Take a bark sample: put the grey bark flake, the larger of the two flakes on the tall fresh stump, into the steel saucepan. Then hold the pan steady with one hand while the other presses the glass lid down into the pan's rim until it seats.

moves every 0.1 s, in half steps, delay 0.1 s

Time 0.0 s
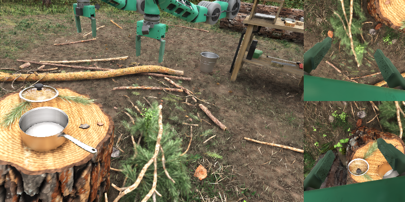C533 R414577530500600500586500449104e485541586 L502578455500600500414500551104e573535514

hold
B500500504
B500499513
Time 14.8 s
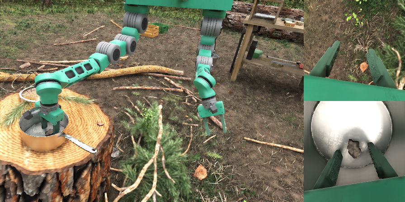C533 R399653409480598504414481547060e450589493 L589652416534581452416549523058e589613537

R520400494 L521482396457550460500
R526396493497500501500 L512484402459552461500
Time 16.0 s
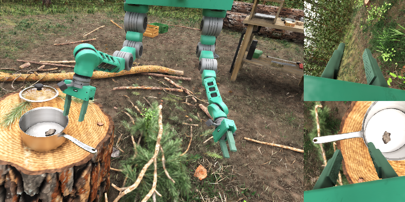C533 R430626400479590463406492533060e466604508 L588645379497518402482597518042e595615534

R524498492490496501500 L493494496492510497500e503446481
R525502495491494499500 L494498498493510496500e505480489
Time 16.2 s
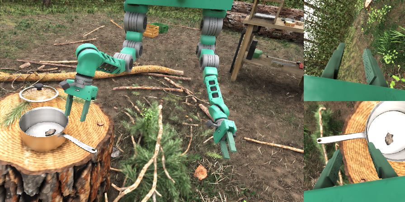C533 R432625399479589460406492532060e467607508 L588644377494516401484597517042e596607531

R525498495490494501500e503508507 L491504499496512495500e504504493
R523500494492494502500 L492500494493510496500e506506492
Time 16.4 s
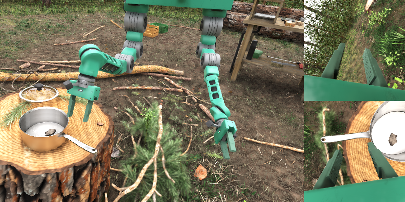C533 R435626398480588456405494530060e468609510 L587644377490513401486598514042e596605530

R533494490486492503500e507504507 L493498493493512496500e505502489
R565494481473486504500 L491498492490514493500
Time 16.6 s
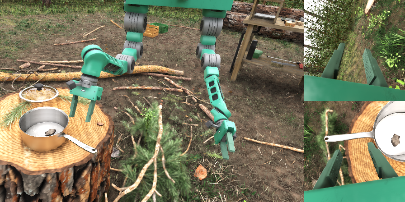C533 R438625398480586453404494528060e469610511 L586644377487511401488598513042e596605529

R599490474461478505500 L488496492488518492500
R613492474456476505500 L492500497492512494500
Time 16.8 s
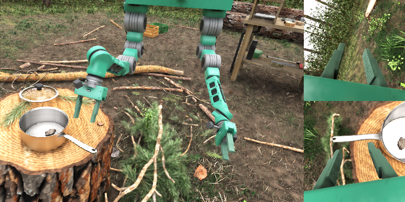C533 R445624395482580443403495523060e471612514 L585643376482508402491599510042e597606528

R607488475459476504500
R584490478466482504500
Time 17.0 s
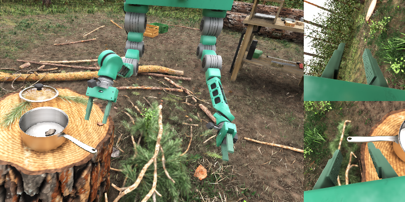C533 R456624393486571431401496516060e475618520 L584643376478506403493599508042e598606526

R556490484474488502500
R527496492
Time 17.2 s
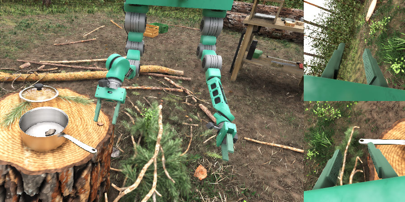C533 R463623391489564424401496511060e477622525 L584643376478506403493599508042e598606526

R509498497496496499500
hold
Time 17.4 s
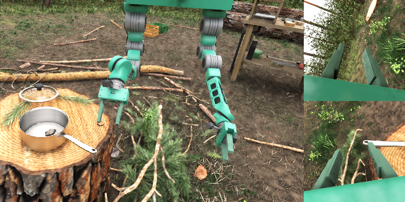C533 R466622390490560420400496509060e478624526 L584643376478506403493599508042e598606526

hold
hold
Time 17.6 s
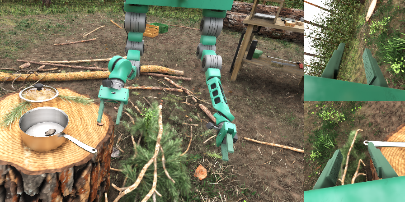C533 R467622390491560420400496508060e478624526 L584643375478506403493599508042e598606526

hold
B500500499
B500500493
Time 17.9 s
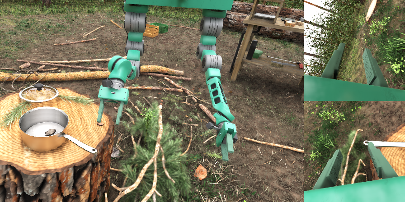C533 R466622390491560420400496508060e478624526 L584643375478506403493599508042e598606526

B500500482
B500500469
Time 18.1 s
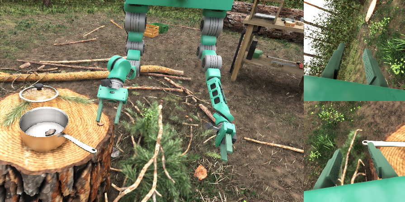C533 R464622391490560420401496510060e478624527 L582643375477506403493599508042e597606525

B500500458
B500500448
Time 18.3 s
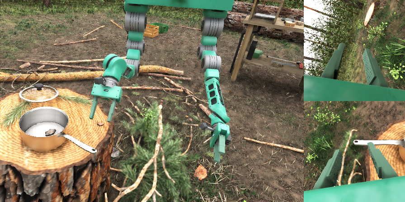C533 R455622395486560421401496515060e476624530 L571643373472506404494599508042e596606523

B500500439
B500500433
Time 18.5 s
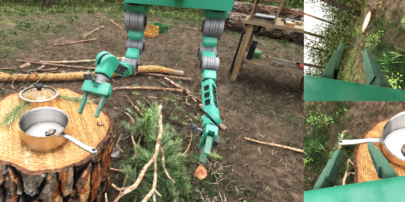C533 R441622403479560423403496523060e474624535 L555643371464506407494599509042e592606518

B500500428
B500500426
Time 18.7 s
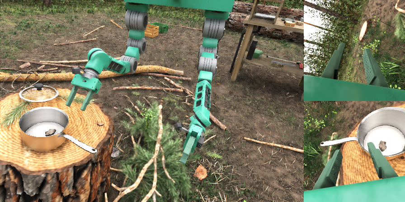C533 R428622412473560424405497531060e471624542 L539643370456506410495599509042e587606513

B500500424
B500500425
